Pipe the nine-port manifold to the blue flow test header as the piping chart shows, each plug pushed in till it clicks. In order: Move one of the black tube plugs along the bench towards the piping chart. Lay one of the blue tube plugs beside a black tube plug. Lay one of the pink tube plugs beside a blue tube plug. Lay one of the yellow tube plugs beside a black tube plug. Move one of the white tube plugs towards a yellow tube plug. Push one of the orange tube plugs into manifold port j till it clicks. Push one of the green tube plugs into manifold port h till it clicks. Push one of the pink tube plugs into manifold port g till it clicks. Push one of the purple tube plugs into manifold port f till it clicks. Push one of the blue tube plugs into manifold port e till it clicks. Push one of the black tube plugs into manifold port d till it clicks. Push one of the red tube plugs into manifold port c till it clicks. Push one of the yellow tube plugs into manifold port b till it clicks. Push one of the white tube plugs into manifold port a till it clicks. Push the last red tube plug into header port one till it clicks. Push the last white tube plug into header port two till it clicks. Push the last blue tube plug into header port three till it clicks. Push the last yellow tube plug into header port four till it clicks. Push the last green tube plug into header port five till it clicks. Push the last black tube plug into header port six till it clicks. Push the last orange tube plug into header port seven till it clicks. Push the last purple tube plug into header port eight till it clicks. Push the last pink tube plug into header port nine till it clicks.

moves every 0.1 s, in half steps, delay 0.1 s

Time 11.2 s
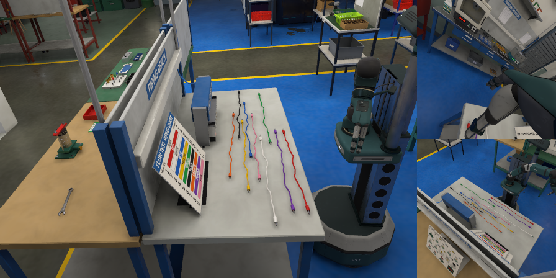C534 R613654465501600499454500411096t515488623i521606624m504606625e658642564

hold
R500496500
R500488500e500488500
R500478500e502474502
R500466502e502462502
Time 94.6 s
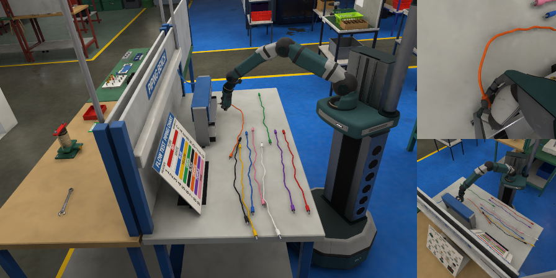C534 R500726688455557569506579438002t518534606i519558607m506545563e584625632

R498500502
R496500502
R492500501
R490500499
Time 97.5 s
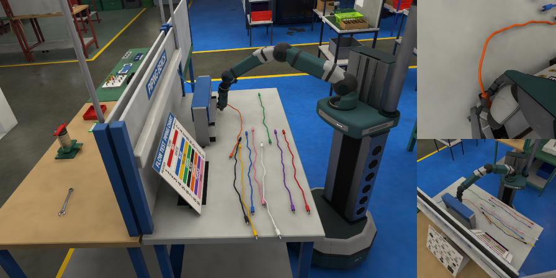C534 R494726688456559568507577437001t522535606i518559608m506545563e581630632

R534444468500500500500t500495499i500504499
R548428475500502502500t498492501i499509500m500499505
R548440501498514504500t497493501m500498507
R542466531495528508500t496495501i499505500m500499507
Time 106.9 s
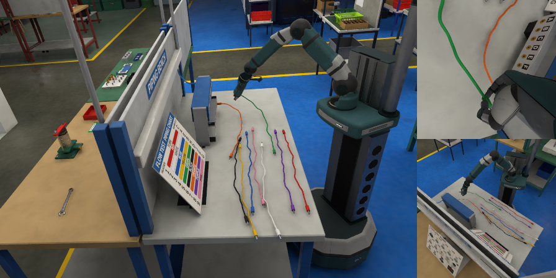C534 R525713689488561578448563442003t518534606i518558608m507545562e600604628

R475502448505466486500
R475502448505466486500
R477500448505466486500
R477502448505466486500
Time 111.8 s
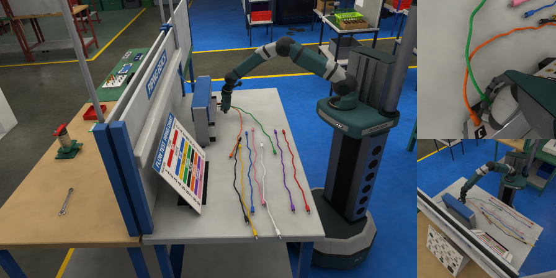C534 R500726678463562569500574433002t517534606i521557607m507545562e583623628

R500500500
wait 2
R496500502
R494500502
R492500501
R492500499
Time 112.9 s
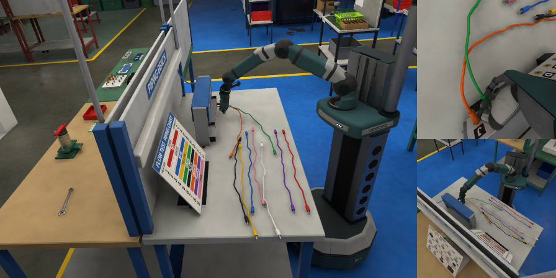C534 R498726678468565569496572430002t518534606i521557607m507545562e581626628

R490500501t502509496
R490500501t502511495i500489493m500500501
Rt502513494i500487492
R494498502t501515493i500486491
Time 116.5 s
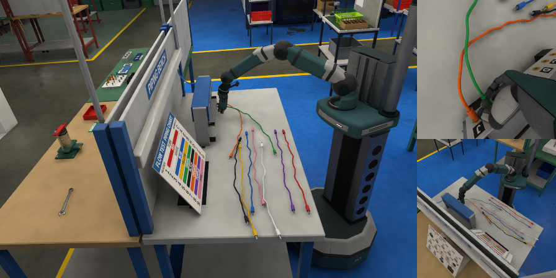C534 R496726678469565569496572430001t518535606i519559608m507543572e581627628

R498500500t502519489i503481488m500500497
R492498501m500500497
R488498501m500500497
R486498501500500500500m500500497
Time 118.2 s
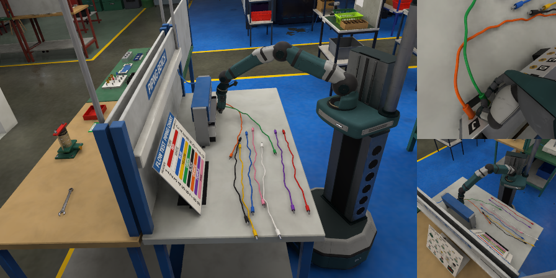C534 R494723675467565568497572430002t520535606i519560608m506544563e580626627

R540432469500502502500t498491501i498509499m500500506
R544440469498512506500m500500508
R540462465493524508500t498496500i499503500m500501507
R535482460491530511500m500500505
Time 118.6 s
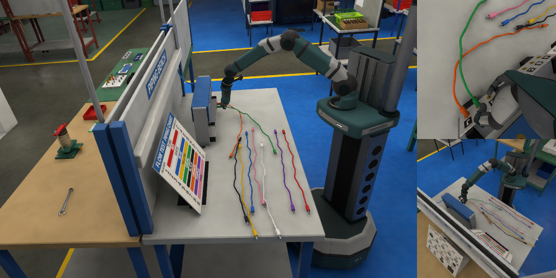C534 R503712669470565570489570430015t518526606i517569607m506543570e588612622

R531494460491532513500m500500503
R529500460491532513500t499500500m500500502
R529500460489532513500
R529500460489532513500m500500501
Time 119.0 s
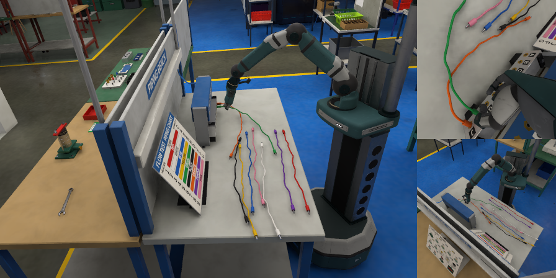C534 R510711661480567571465563430016t517525606i517569608m506544573e594605618

R531500460489530515500
R531500462489530515500
R530500464487530515500
R530500464487530515500
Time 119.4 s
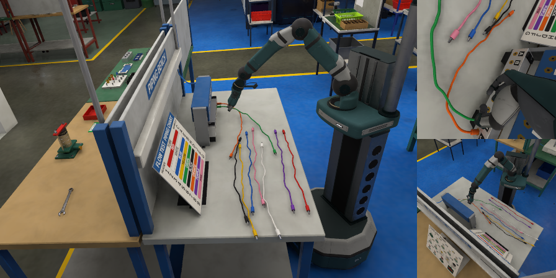C534 R517711653488572569444552436016t517526606i517569608m506543574e599599614

R530500464485530515500
R530498466485530515500
R532498468485528515500
R532500468485528515500
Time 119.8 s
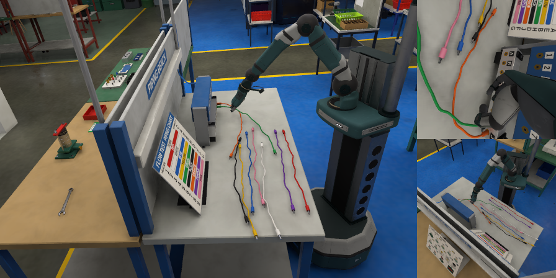C534 R523711646493577563426538445016t517526606i517569608m506543574e604595611

R534500468483528515500
R534500470483528515500
R534498472483528515500
R532498472483528515500
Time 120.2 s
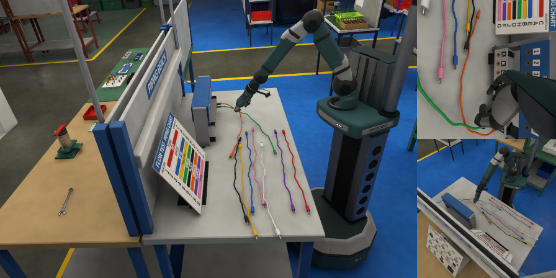C534 R531711639496584554412523458016t517526606i517569608m506543574e610591608

R534500472481528515500
R534504472481526515500
R534512474481526515500
R534536476483524515500
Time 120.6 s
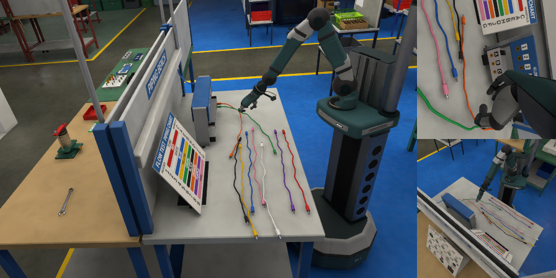C534 R538712633496590543404508474016t517526606i517569608m506543574e614588606

R529560480483522513500
R519574487489514507500
R511574493496506504500
R504560496498502502500
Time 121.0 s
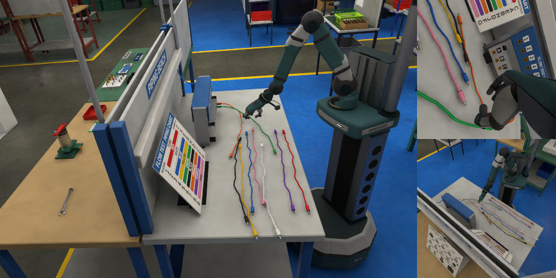C534 R542726630495593536401500485016t517526606i517569608m506543574e604594609

R502542498
R500522500
hold
hold
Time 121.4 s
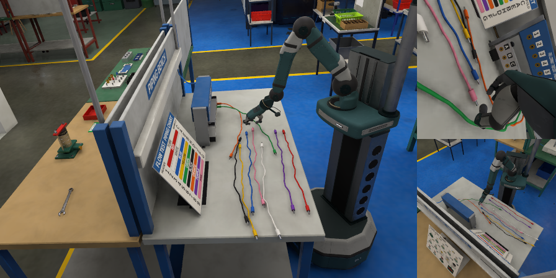C534 R542732630495593536401500485016t517526606i517569608m506543574e599598611

hold
R500500500
R500502498t500503500i500496500
R499512488500496500500t500504499i500496499m500500499
R496522476500494500500t500503500i500497500m500500501
R496530476t501505499i501495498m500500499
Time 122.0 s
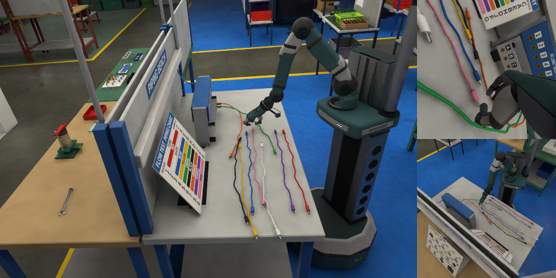C534 R542734627494593536401500483011t517529606i517566607m506543574e597600610

R499532484498498500500t500500501i500499500m500500501
R501528492500498500500t500502499i500496499m500500499
R500520496t500498501i500502501m500500501
R500514498
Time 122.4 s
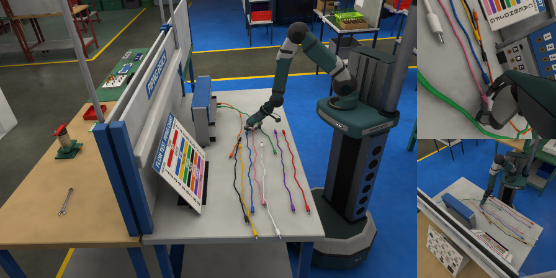C534 R542740625493593535402500482008t517531606i518563607m506543574e592604610

hold
R500504500t500499500
Ri499501501
hold
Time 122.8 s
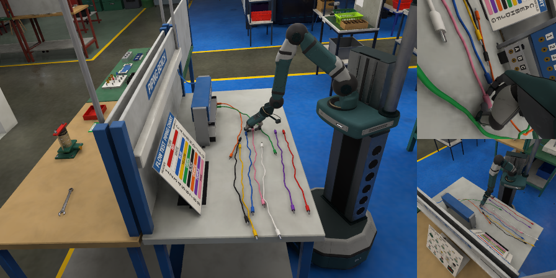C534 R542741625493593535402500482010t517529606i518564607m506543574e591605611

hold
Rt500504500i500496501
R500502500
Rt500504500
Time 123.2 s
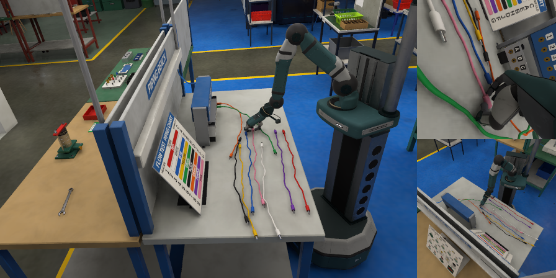C534 R541741625493593535402500482006t517532606i518562607m506543574e592604610

Rt500503500i500496500
Ri500496500
Rt500499499i500499499m500500499
Rt501502498i501497498m500500497
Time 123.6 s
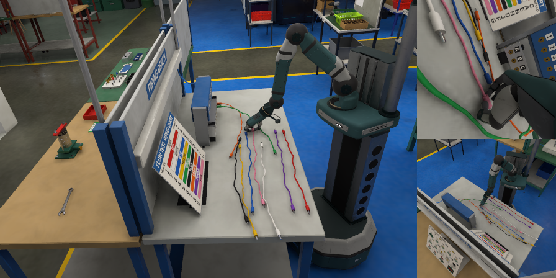C534 R541741625493593535402500482004t517533606i518560607m506543574e592604610

Rt501505497i501495497
Rm500500497
Ri501495499m500500497
Rt500502500i500497501m500500497
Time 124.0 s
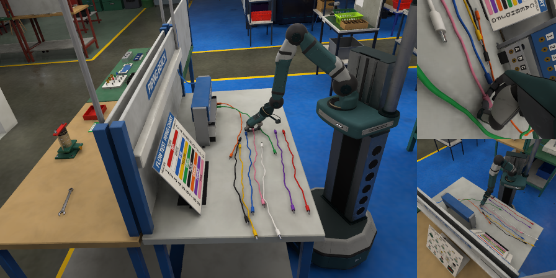C534 R542741625493593535402500482002t517534605i519559606m506543570e591605611

Rt500503499i500497500m500500497
Rt501504498i500496499m500500497
Rt501505498m500500497
Ri501495498m500500497
R500494502t502509495i502491496m500501498
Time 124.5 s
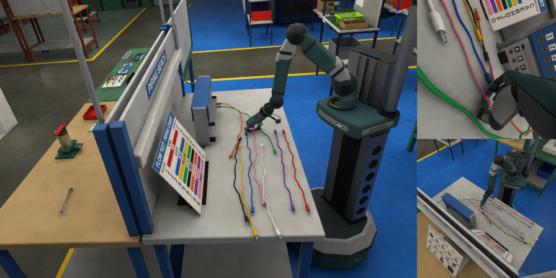C534 R542741625493593535402500482002t517534606i518558607m506543566e592604610

R500472502t502516491i503486492
R500446502t502515492i502487493m500501498
R498418506t501511495i501491496m500501498
R495406518502502498500t501507497i500493497m500501498
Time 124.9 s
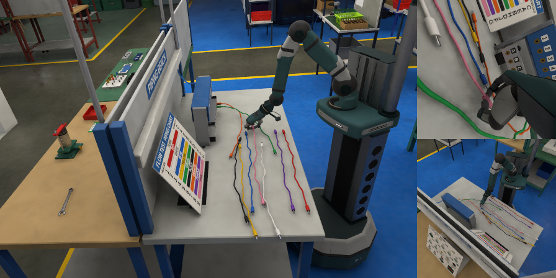C534 R542733625493593535402500482001t517535605i521558607m506545564e600597608

R488404537504502494500t502508496i499492496
R482418559505504492500t503511494i502489494
R477440583507504490500t502514493i502488493
R475464599509506489500t502515491i502486491
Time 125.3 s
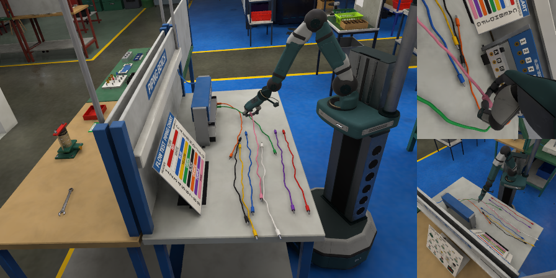C534 R539715634497592538401504484002t518535606i520558607m506545562e613589608

R479484607509506489500t503517490i502485490
R487494609509506489500t503518489i503484489
R493498612509504489500
R497500614507504488500t503517490
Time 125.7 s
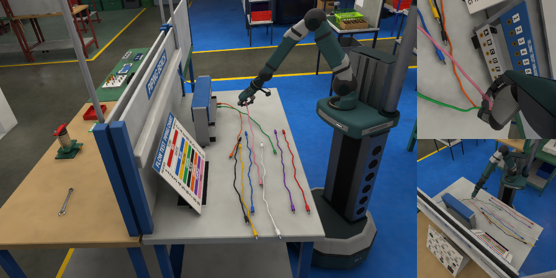C534 R535711656507590543402513488001t517535605i519558607m506545562e610592616

R503500614507504488500
R507500613507504488500
R511500611507500488500
R511502605507494484500
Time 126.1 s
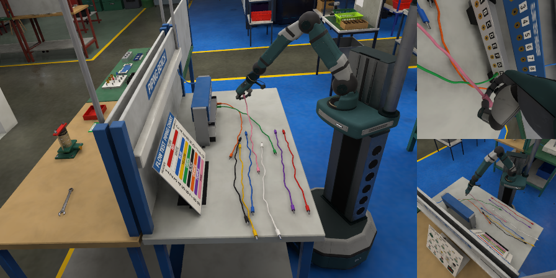C534 R536711679515587547403522491001t517535605i520558607m506545562e607598626

R506502589507484480500
R500502564507476478500
R492502534505472478500
R486500507505470480500
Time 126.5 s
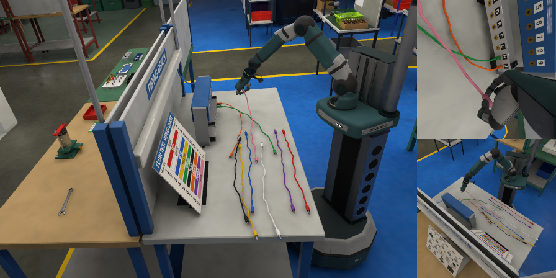C534 R536712696521582553409537480001t517535605i520558607m506545562e604603632

R481502489505468482500
R479502477505466484500t503516491
R476502468503466484500t503512494i502488493
R476502462503466484500t502508496i501491495m500500499
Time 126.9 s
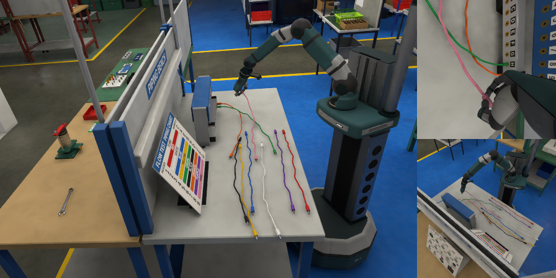C534 R532712693518578561422548461001t518535605i519558607m506545562e601605631

R477502460501466486500t502506497i501493496
R477502458501466486500
R477502456501466486500m500500501
R477504456501466488500
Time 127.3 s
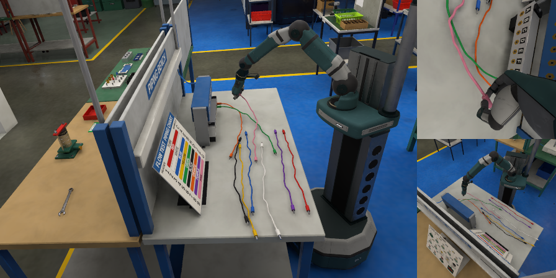C534 R527712685510575565439557444002t519534606i518558607m506545561e597606628

R479502457501466488500
R481502459501466488500
R481502457501466488500
R481502457501464488500
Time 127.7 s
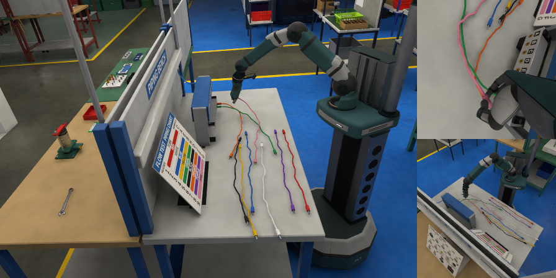C534 R522713676500574567460562432002t519534606i518558607m506545562e595607625

R481502457501464488500
R483502457501466488500
R483502457499466488500
R483506457499464488500
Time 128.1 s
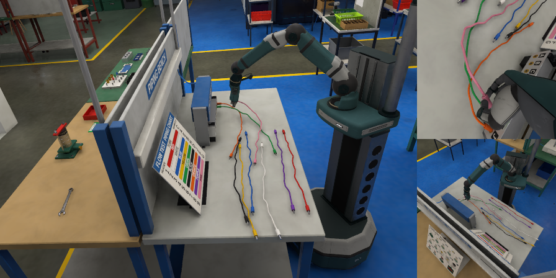C534 R518713667489574567484565426002t519534606i518558607m506545562e592608622

R479514457499464488500
R474528462499468490500
R470544474500476494500
R467554484500484496500t500507497
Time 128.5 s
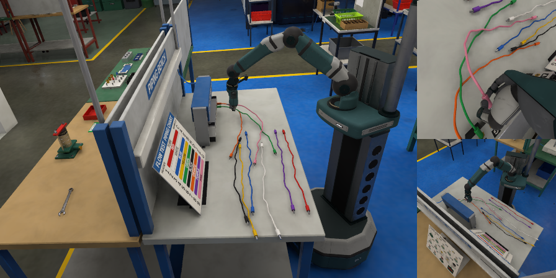C534 R513718659480575563508565424002t519534606i518558607m506545562e587613620

R474548492500492498500t500509496i502491495
R484534497t500508497i502492496
Rt500507497i501493496
R498502500i501493496
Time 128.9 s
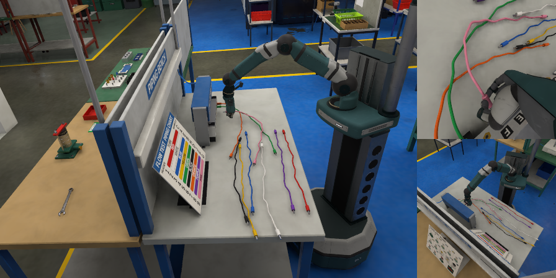C534 R508726658477576561513565425002t518534606i519558607m506545562e582619620

hold
hold
R491500517502500504500
R484502537504500506500
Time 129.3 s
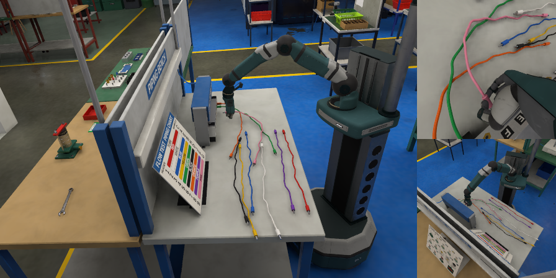C534 R508726658477575562512565425002t518534606i519558607m506545562e582620621

R477502549504502506500
R473500546504502506500
R474500530
R477500515502498502500
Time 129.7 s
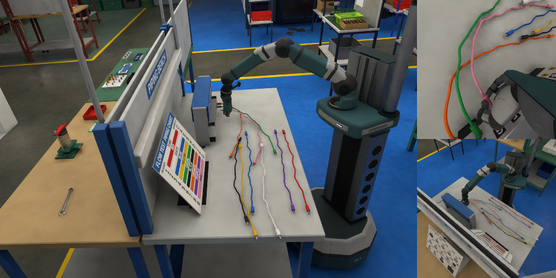C534 R503726667474573564509567426002t518534606i519558607m506545562e580625624

R486500505
hold
hold
hold
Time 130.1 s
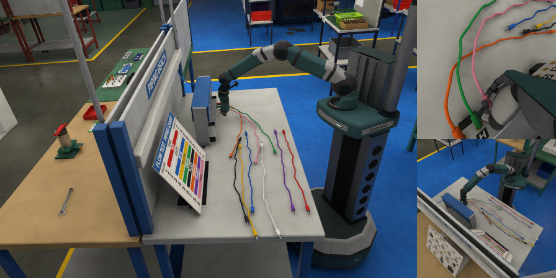C534 R500727668473572564509568427002t518534606i519558607m506545562e580627625

R500498498
R498498498
R496498500
R492500499
R490500501
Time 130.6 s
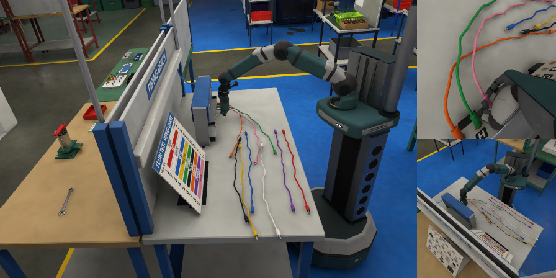C534 R499726668473572564509568427002t518534606i519558607m506545562e579627625

R490500501500498500500
R488498501
R488498499500498500500
R490500499t501509496i501491495
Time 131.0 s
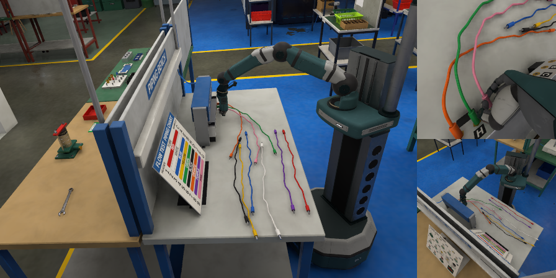C534 R498726668473573563510567427002t518534606i519558607m506545562e578629625

R492500501t501511495i502489493
Rt501513494i503487492
Rt501515493i503486491
Rt502516491i504484489
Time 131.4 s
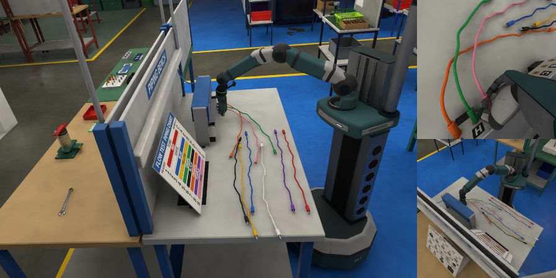C534 R497726668473572563510568427002t518535606i518558607m506545562e578630625

R494498500t502517491i504483489
R492500501
R488498501
R486498503
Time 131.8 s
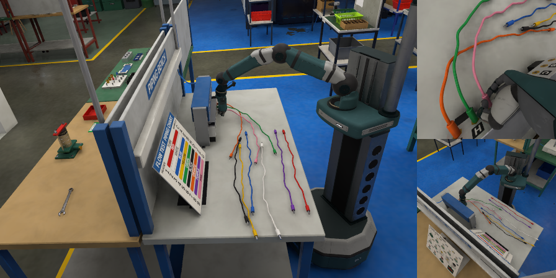C534 R496727668473573563510567427001t519535606i518558607m506545562e577631625

R484498503500498502500
R482498503
R480496501
R478496501
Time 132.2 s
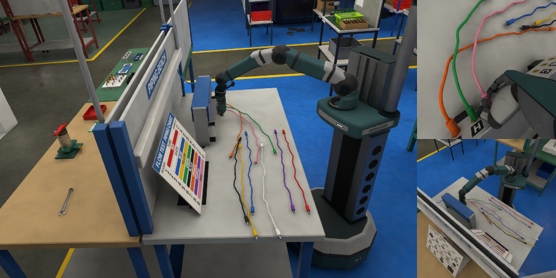C534 R495727668472572563510568427001t521536605i518558607m506545562e577632625

R482498503t498515492i504482488
Rt499516490i504483489
hold
R486496501
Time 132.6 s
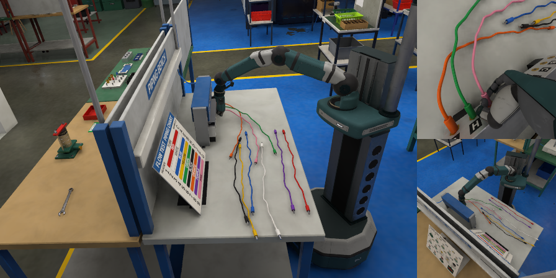C534 R494727668472572563511568427000t522537605i518558607m506545562e576633625

hold
R488496501t499508496i502491495
R492496501t499500500i500499500
R498490494500500500500t500498500i500502500
R505476480500498500500t499495500i499503500
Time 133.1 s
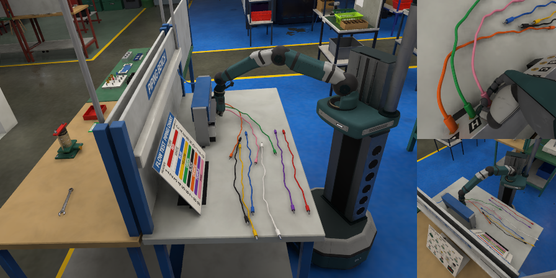C534 R493726668472572563511568427003t522535605i518560608m506545562e577632625

R518452471t498491501i499508499m500500502
R534428466500498500500t497491502i499508500m500498507
R533430452500500502500t497494501m500498508
R515454425500502504500m500499508
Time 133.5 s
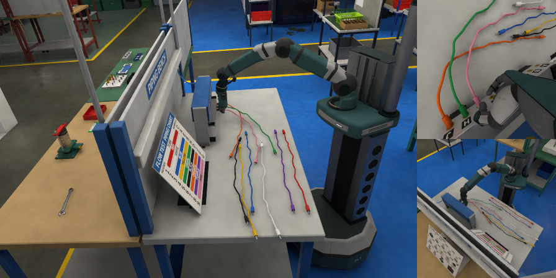C534 R498714661470572563511568427015t519526606i517568607m506543569e583618620

R501480400498502506500t498499500m500500505
R501494390497504508500
R509500388497504508500
R515500389495502510500m500500501
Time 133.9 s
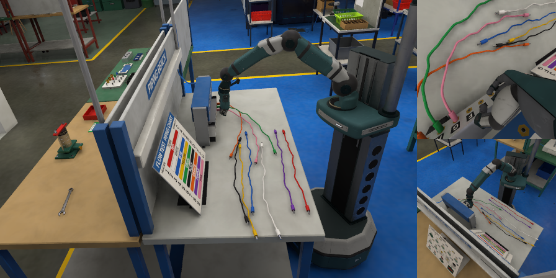C534 R499711639467571562505567426016t517525606i517569607m506543573e586610610

R511500387495502510500
R505500386495502510500
R499500386493502508500
R495500385493502508500
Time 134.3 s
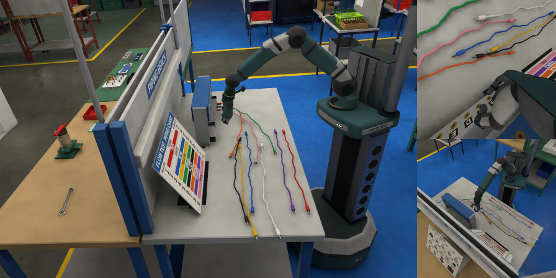C534 R501711616463571560499565424016t517525606i517569607m506543574e590605600

R499502386491502509500
R511500387491502509500
R523498387491502509500
R531500390489502509500
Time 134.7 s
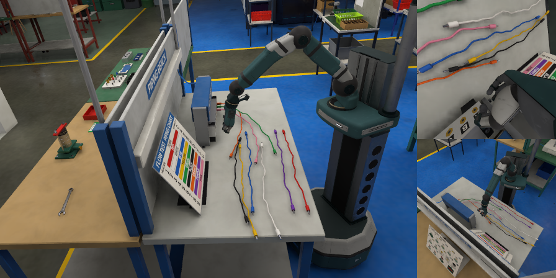C534 R502711596460571557495561421016t517525606i517569607m506543574e591603593

R535500390489502507500
R541500390489500507500
R545500393488500507500
R551500397488502507500
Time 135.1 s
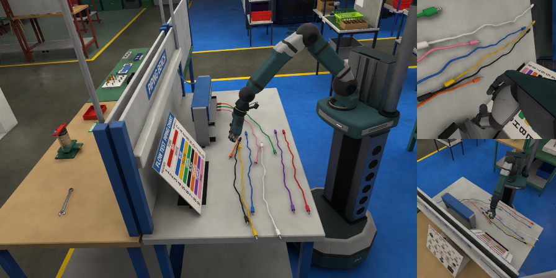C534 R511711571455573551490553416016t517525606i517569607m506543574e598598583

R555500399486502505500
R559500400486502505500
R563500402484502505500
R566500406484502503500
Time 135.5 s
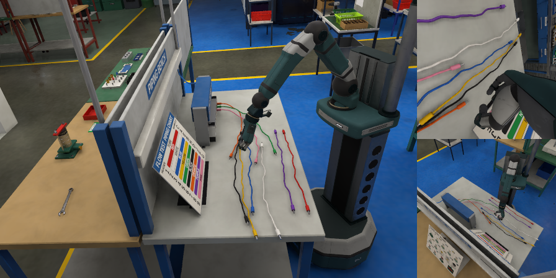C534 R522711551453577544487543411016t517525606i517569607m506543574e605595577

R570498408484500503500
R574498413482500503500
R580500415482500501500
R583500419480500501500
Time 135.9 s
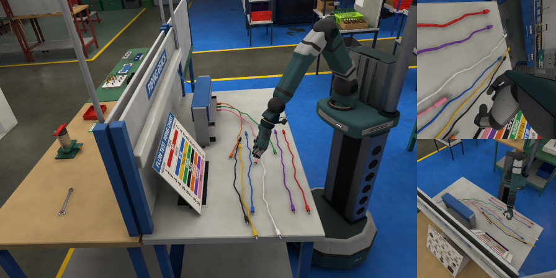C534 R537711533452581534486531406016t517525606i517569607m506543574e613592572

R585500423480500499500
R591500428480500499500
R595500434478500497500
R596500438478500495500
